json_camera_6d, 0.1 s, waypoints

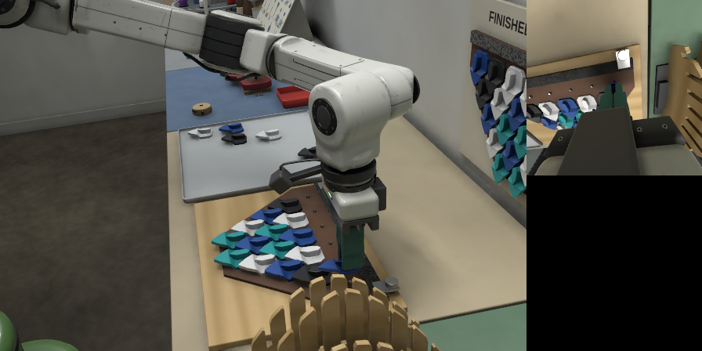R 122 114 742, 10 87 48, 16 46 -87, 6. Base. Camera 1334, -10 -87 -48
{"arm": {"position": [0.122, 0.114, 0.742], "rotation": [0.982, -0.164, 0.098, 0.164, 0.461, -0.872], "gripper": 0.006}, "base": [0.000, 0.000, 0.000]}

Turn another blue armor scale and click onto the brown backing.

{"arm": {"position": [0.124, 0.132, 0.752], "rotation": [0.981, -0.164, 0.102, 0.167, 0.460, -0.872], "gripper": 0.000}, "base": [0.000, 0.000, 0.001]}
